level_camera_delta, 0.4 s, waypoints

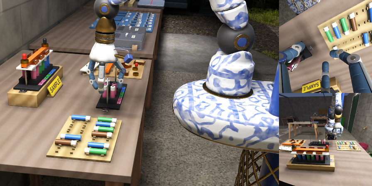R -97 438 1076, -4 100 -1, -87 -4 -48, 53, tips 0 -61 146, 18 10 147, -18 11 146. Base. Camera 557, 2 39 92, 100 -5 0

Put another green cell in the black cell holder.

R494548418501559497501t500500500i500500501m500501500 B500500500
